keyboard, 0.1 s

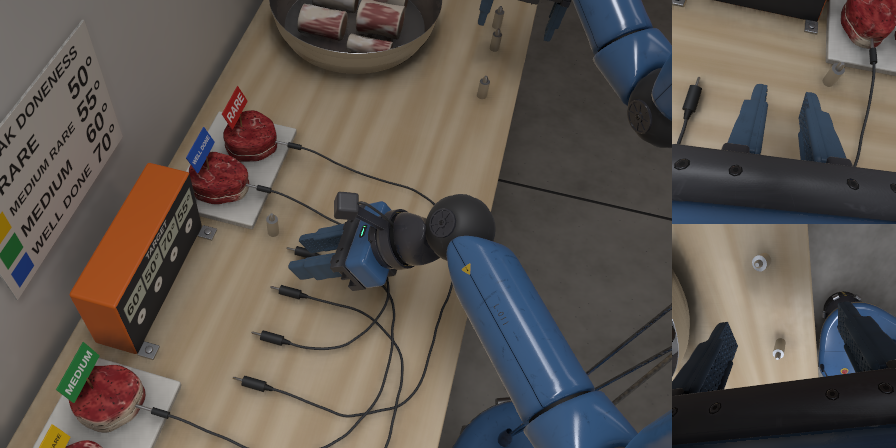R 287 746 939, -5 99 10, 96 8 -26, 94. L -31 787 525, -77 60 24, 29 0 96, 32. Base. Camera 848, 1 81 59, 100 -1 0

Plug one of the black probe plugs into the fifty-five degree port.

L> d2 f1 s6
